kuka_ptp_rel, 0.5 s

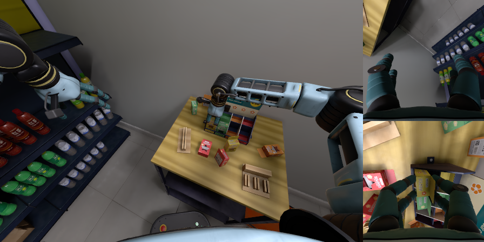R joints 92 45 -103 97 -101 77 -97, 532 -210 94, 17 -8 -98, 86 -47 19, 26, tips 19 -21 131, 19 21 131, -19 21 131, -19 -21 131. L joints 82 65 -55 120 83 -105 -28, 461 271 292, 34 3 -94, -20 98 -4, 112, tips 19 66 131, 19 -66 131, -19 -66 131, -19 66 131. Torso joints 730. Base. Camera 131 -8 576, 64 -7 -77, -10 -99 0

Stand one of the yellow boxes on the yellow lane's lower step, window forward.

R: PTP_REL {A1 -0.77, A2 -0.17, A3 -0.30, A4 -0.43, A5 -0.58, A6 -0.79, A7 0.03}
R: GRIP(10.9)
L: PTP_REL {A1 0.00, A2 -0.04, A3 -0.02, A4 -0.06, A5 -0.03, A6 0.00, A7 -0.02}
